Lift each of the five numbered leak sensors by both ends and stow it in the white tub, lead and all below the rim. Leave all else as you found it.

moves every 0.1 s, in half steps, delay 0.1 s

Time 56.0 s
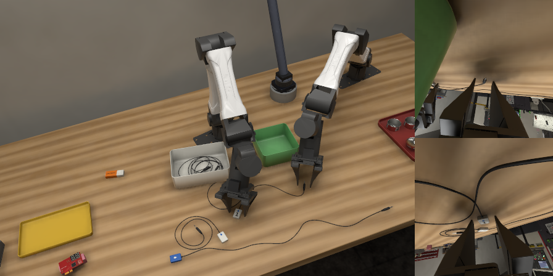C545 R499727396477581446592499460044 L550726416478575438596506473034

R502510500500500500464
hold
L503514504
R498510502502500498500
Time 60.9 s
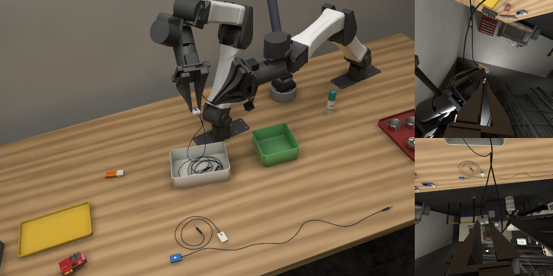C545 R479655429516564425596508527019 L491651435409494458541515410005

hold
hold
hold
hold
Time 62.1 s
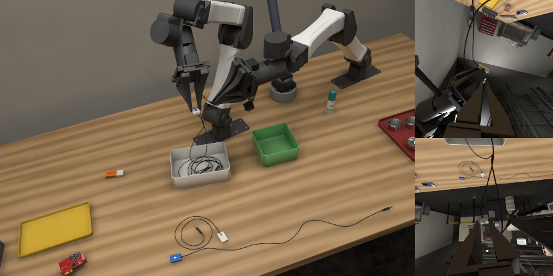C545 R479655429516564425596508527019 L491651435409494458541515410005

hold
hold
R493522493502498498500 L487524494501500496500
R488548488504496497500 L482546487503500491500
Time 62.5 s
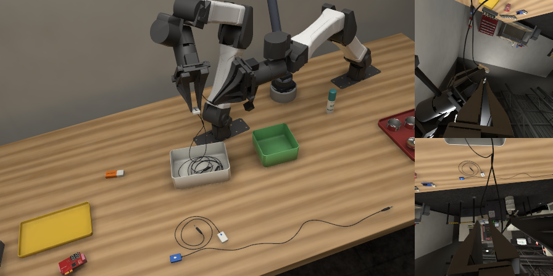C545 R478656429516564425596508527019 L490652435409495458541515410005

R490576489507494495500 L484572490506498485500
R497588496507492495500 L489586498505496481500
R499594504508492497500 L492590503505494479500
R496596511508492497500 L491592509506494477500
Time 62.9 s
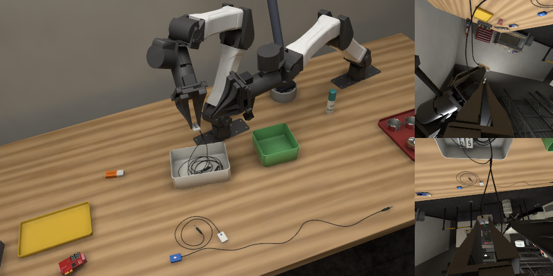C545 R477671428521567429595503532019 L488664433410504456544513411005

R489596520510492496500 L484596517508492476500
R486598527510490496500 L479600523509492478500
R485600531510490496500 L478604530508494476500
R483600531509490494500 L480604529508494476500
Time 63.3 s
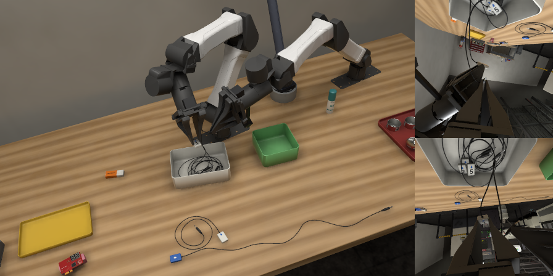C545 R475690432527571435593499537019 L486681437414519452550510414005

R484600529509492494500 L482600525508492476500
R488598524510492496500 L485598521509492478500
R494590515510492496500 L490588512509494480500
R495580507508492497500 L494576503507494483500
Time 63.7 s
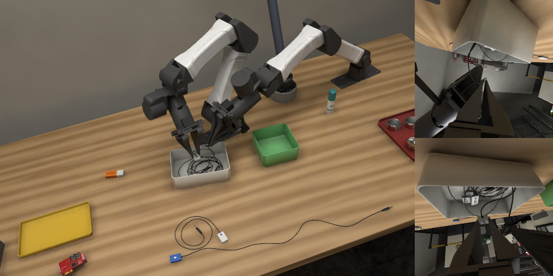C545 R472709437533574441590494542019 L482699441421534450556507417005

R498562502506494499500 L496556501504494487500
R500546502506496499500 L498540500502496489500
R498526502 L498522500
R500514502 L500512498
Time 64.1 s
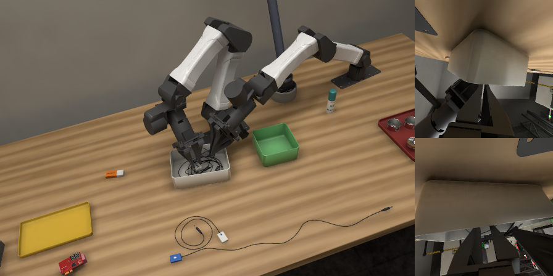C545 R471720437536576445589491545019 L482709441425542449559505419005

L500508500
hold
hold
hold
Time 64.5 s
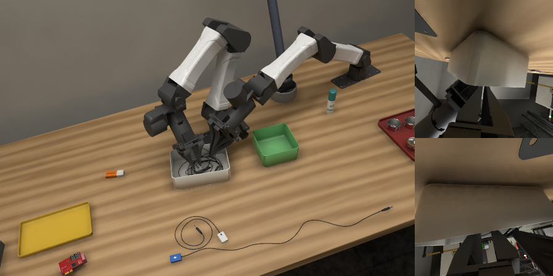C545 R472720437536576445589491545019 L482709441425542449559505419005

hold
hold
R500502502502500500515 L500508500500500498529
hold
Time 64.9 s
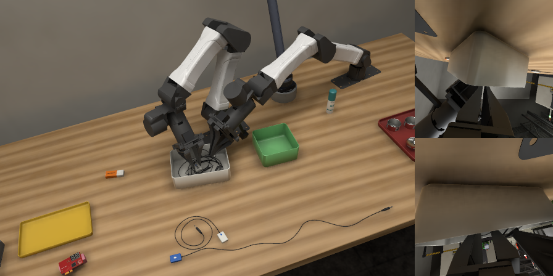C545 R471720437536576445589491545019 L482709441425542449558505419005

hold
hold
R500496502 L500500500
R500458502 L500464500498500502500
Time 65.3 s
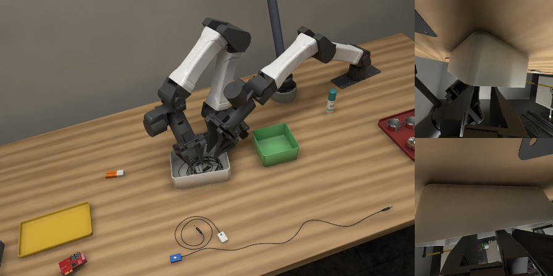C545 R472720437536576446589490545034 L482709441425542449558505419034

R500420498500498502500 L504426499498498502500
R496412485501496504500 L520412501500494500500
R498432472 L542418499502490498500
R501452457502494502500 L568438495503484495500
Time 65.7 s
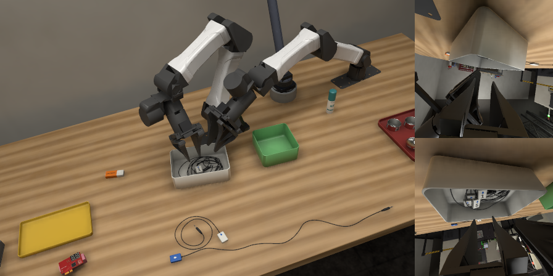C545 R471707435536576446588491547034 L485699441427543447561505421034

R501468445503494504500 L589458488507480495500
R500480433505492503500 L607482485511476492500
R498490423505492503500 L615502484513472490500
R496500413503492504500 L617516488514470488500
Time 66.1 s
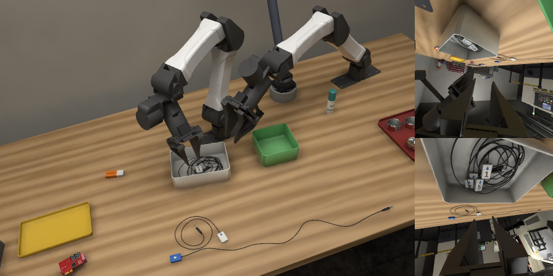C545 R471701422538578451585491551034 L505693438439550439573506432034

R496508412503492506500 L616522490514468488500
R496516412503492506500 L614524492517468489500
R498522413501490504500 L614524494517468491500
R501528415501490504500 L614526494515468494500
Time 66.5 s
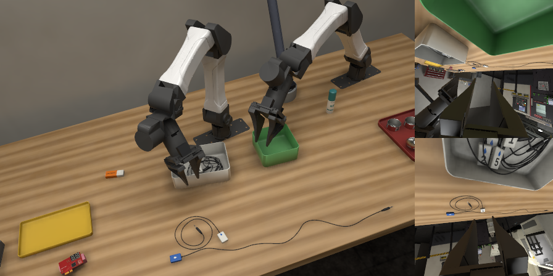C545 R471704405538580454582493556034 L527699436457562434586507449034

R501532419501492504500 L614532494515470494500
R501538427501494504500 L613538496515470494500
R500542435501494504500 L611544497515472494500
R502546447498494502500 L604548502514474496500
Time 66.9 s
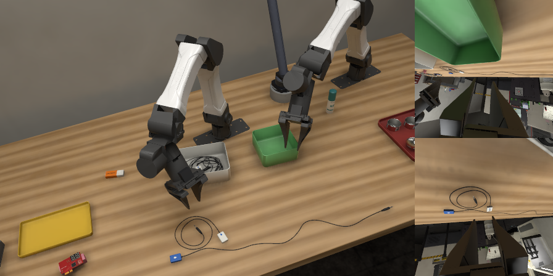C545 R471710393539581456580494560034 L547705435471569434594507466034

R506548459 L598550505512478496500
R506548475498498500500 L582546507508480497500
R506546489498498500500 L563538504506484499500
R504534499 L539522502
